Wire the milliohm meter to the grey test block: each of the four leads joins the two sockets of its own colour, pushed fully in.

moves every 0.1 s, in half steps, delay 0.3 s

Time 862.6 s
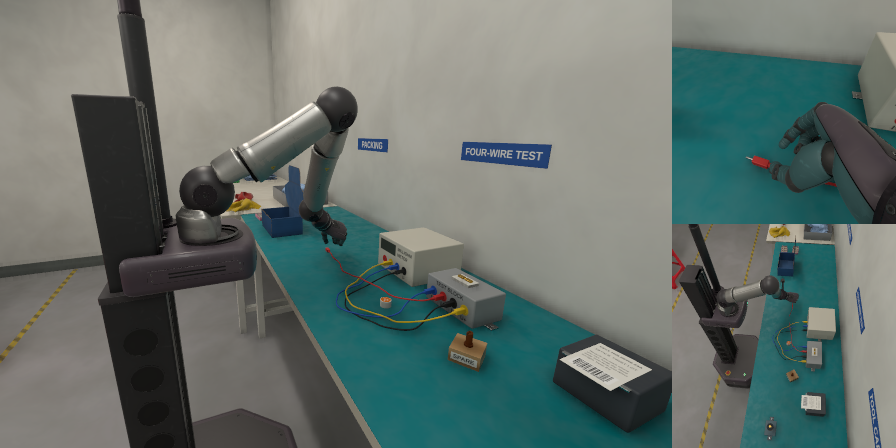C516 R496598541480580556594501533010t515530624i515565625m506543574r490540566l478539560e500487451

hold
hold
R500498496
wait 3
R494506511
R490514522501502498500
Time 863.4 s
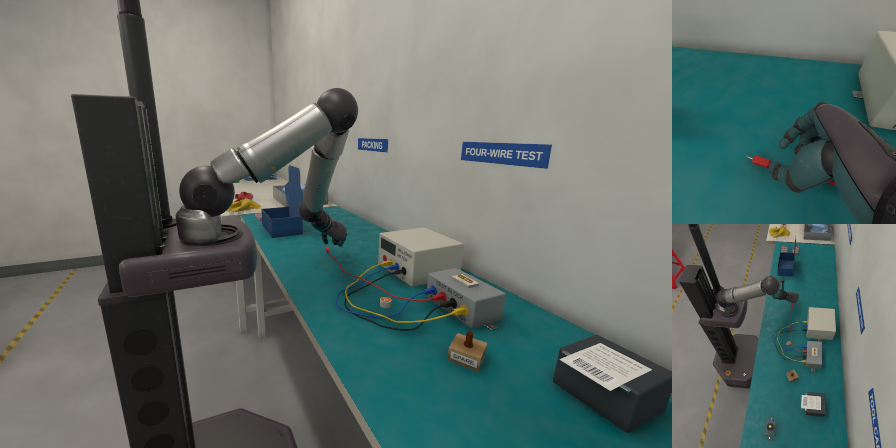C516 R496598541480580556594501533010t515530624i515565625m506543574r490540566l478539560e500488452

R486524531501504498500
R487530532
R488534526
R491534516500502500500
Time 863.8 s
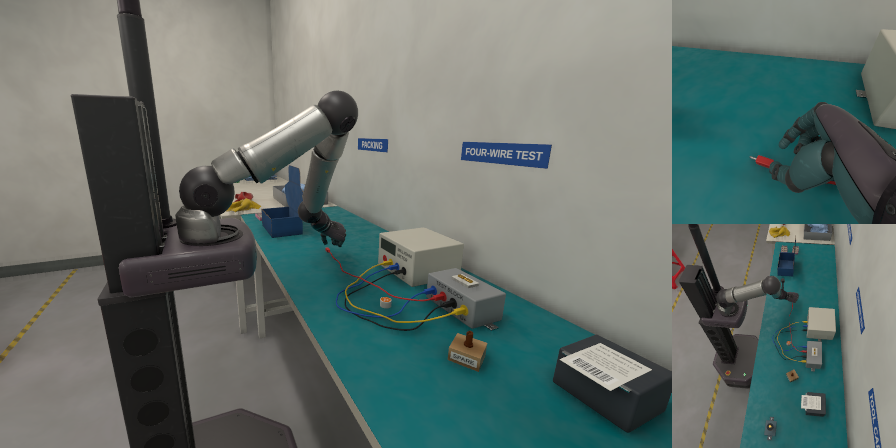C516 R495600543481580556595500533010t515530624i515565625m506543574r490540566l478539560e500489454

R495528509
R496522503
hold
hold
